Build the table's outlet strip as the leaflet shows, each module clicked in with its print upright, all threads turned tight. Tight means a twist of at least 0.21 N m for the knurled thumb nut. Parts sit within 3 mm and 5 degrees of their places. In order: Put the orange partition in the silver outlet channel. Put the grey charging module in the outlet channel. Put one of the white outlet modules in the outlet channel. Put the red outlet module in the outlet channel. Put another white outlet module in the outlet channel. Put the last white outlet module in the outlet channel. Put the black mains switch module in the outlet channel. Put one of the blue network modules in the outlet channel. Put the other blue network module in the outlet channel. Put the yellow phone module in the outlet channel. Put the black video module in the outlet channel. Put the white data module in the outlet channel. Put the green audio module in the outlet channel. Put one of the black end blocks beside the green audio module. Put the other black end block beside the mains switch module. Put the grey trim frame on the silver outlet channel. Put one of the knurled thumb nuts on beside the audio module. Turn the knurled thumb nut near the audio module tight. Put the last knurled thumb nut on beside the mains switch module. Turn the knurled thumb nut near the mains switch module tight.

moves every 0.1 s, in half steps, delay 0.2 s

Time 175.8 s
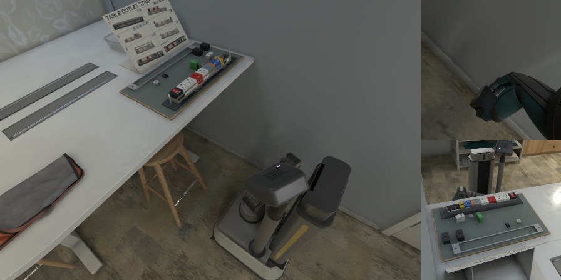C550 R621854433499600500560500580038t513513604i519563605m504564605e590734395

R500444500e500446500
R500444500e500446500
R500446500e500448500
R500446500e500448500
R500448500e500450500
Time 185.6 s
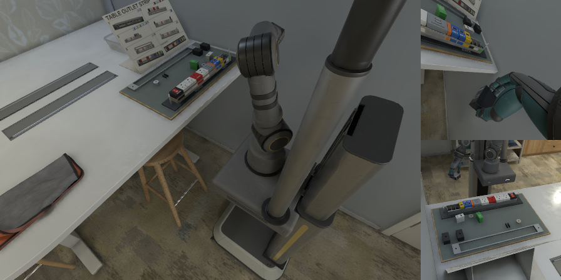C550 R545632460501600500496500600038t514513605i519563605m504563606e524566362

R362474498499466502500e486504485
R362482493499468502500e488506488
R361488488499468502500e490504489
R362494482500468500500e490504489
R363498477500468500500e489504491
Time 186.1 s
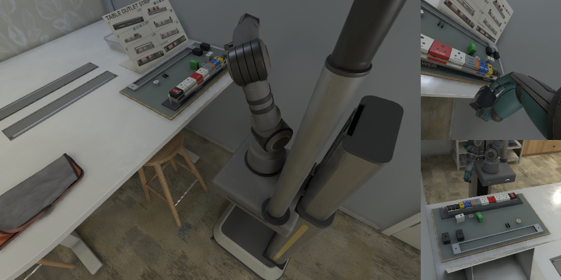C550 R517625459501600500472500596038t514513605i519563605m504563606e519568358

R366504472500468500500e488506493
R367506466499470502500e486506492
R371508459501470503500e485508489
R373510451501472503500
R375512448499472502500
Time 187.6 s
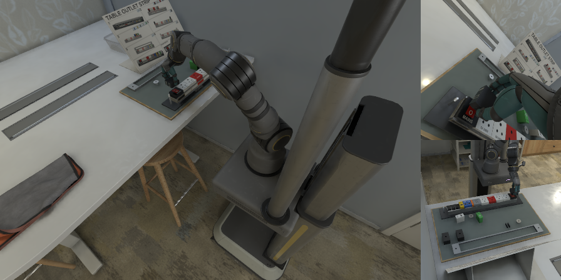C550 R452629437501600500429500570038t514513605i519563605m504563606e509573353

hold
hold
R502498504
hold
hold
R501500503
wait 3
B502498500
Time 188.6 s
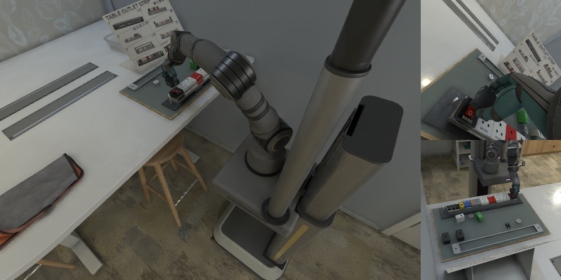C550 R452629438500600500429500570038t514513605i519563605m504563606e510573353

B508491500
B518480500
B528469500
B536460501
B541454501
B544450501
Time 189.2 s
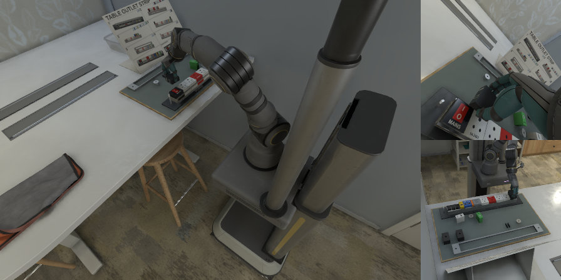C550 R451628446500600500429500570038t514513605i519563605m504563606e509573362

B545450500
R499500502 B543452500
B539457501
B532464501
B523474500
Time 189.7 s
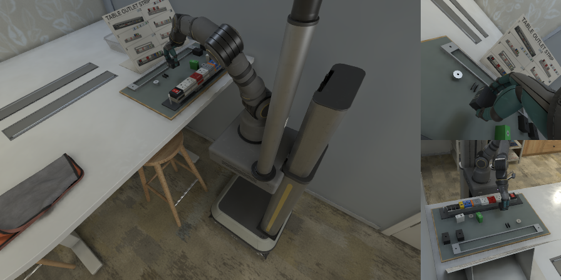C550 R448629478500600500429500570038t514513605i519563605m504563606e506573393

Rt502529492i498482496 B513485500
hold
hold
hold
hold
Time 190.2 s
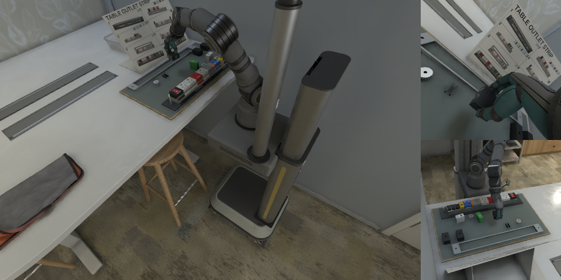C550 R447629494500600500429500570038t514513605i517563605m504563606e505573409

hold
R502534504
R505566507498498499500
R506588510
R506584510498498499500
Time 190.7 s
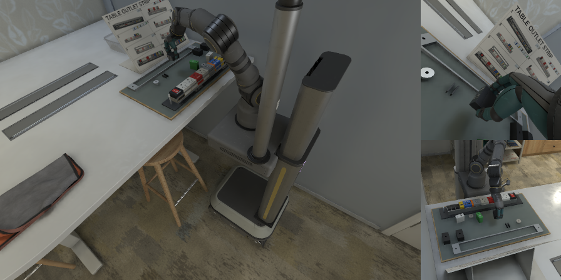C550 R447629493500600500429500570038t514513605i517563605m503563606e504573409

R505568507
R504550505500498500500t501529491
R502528504
R501512503
hold
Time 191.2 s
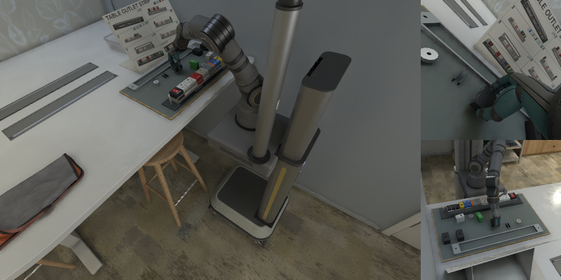C550 R448646494501600499428501569038t514513605i517563605m503563606e502574413

hold
hold
R502502501
R502506501
R502512501
R501514503
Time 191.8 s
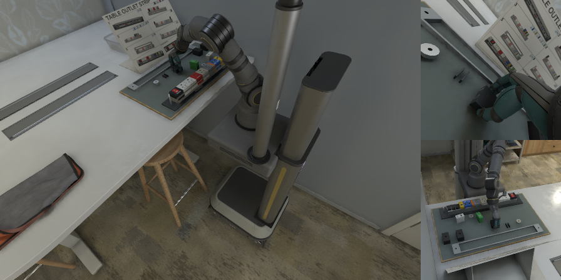C550 R448647495501600499427501569038t513513604i517563605m503563606e502574413

hold
Rt500529492
R500500500
hold
hold
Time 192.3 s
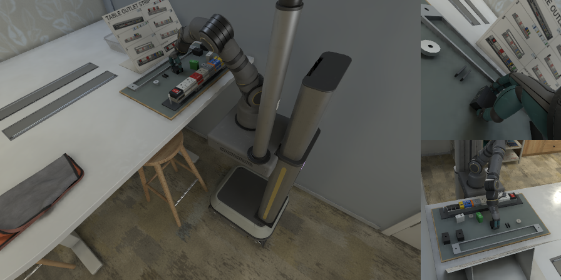C550 R448649495501600499428501569038t513513604i517563605m503563605e501574414

hold
R501500503
hold
Rt501522495i500486497m500492498
Rt500508499i500495499m500497499
Rt500499500i500501500m500501500
Rt500499500m500501500
Rt500499500i500502500m500502500
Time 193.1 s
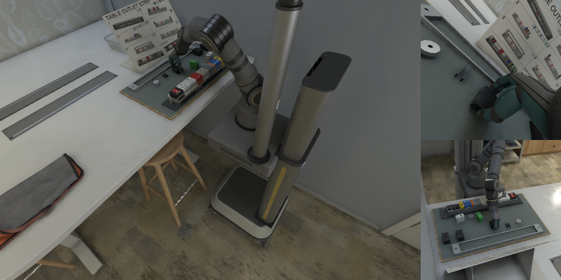C550 R448649495501600499427501569039t512512604i517563605m503564606e501574414

Rt500499500i500502500m500502500
Rt500495500i500506500m500505500
R499498502t501492500i500510500m500509500
R499498502501500498500t501494500i500508500m500507500
R497498498512500488500t501497500
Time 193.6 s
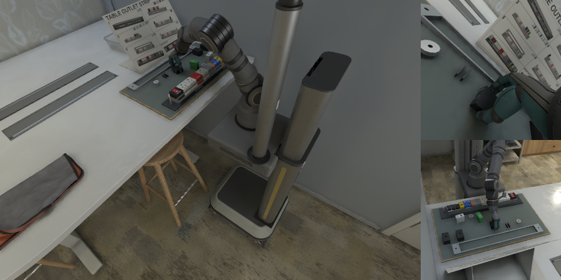C550 R448649495501600499427501569048t512508604i517568606m503568606e501574414

R494498494526502476500
R490498489536502466500t500501500i501500500
R488498488540502463500
R490498489540500463500
R489500491541500462500
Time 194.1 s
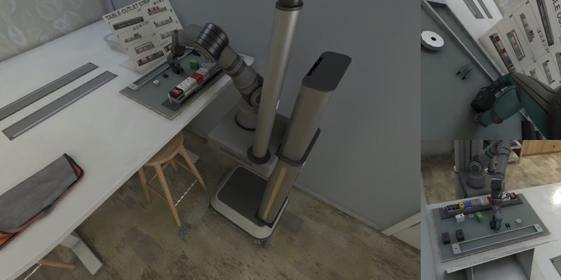C550 R447649494514598513428501570058t513504604i518574606m503574606e497578407

R489502491541500462500
R489506491541500462500
R490508489541502462500
R492510490537502464500
R496506495527502474500
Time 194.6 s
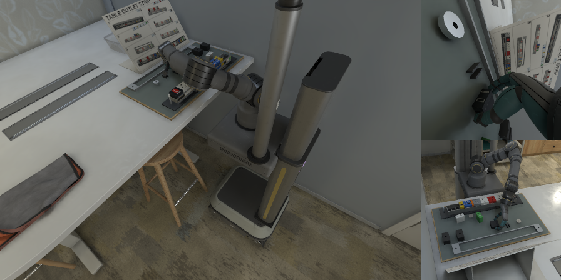C550 R446649493539583540428500570057t513505604i518574606m503574606e487594392

hold
R501500503505500496500
hold
hold
hold
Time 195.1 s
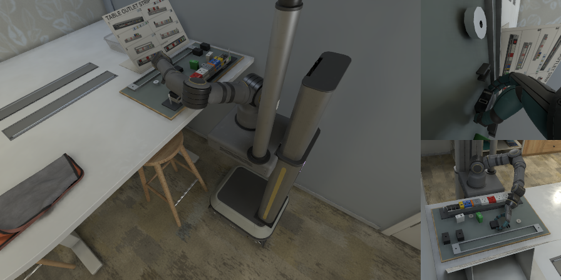C550 R445649492551570551429500571057t513505604i518574606m503574606e483608385

hold
R502502501
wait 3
R501500503
hold
hold
Rt500505500i500496500m500495500
hold
Rt500505500i500496500m500495500
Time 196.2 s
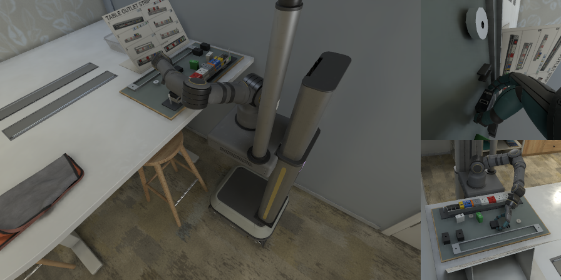C550 R445650492550570551429500570057t513505604i518574606m503574606e483608385

Rt500505500i500496500m500495500
Rt500505500i500495500m500494500
Rm500494500
Rt500499500i500495500m500499500
Ri500495500
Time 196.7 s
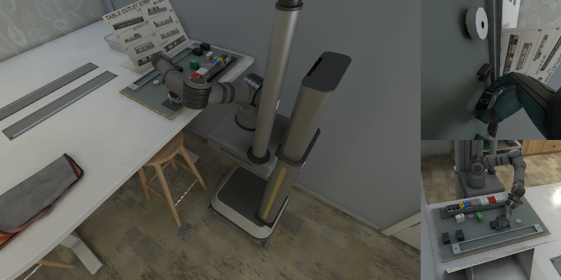C550 R445650492550570551429500570044t513511604i518568606m503567606e483608385

Rt500504500i500497500m500497499
Rt501517498i499492499m501493498
Rt502527494i499487497m501490497
Rt502529493i499484496m500490497
R501496503t502529492i499482495m500488497
